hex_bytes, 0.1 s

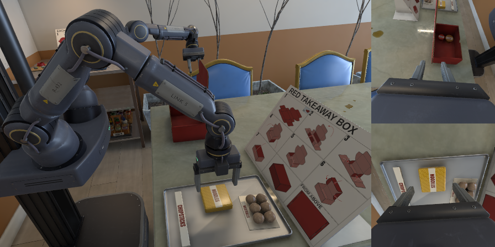R 67 491 451, 0 100 0, 98 0 17, 101. L 33 359 1108, 7 69 -72, -99 -1 -12, 40. Base. Camera 571, -3 52 85, 100 5 0

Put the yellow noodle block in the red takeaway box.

7FD7FA8D380080080015A800800800800800800A1E800800800
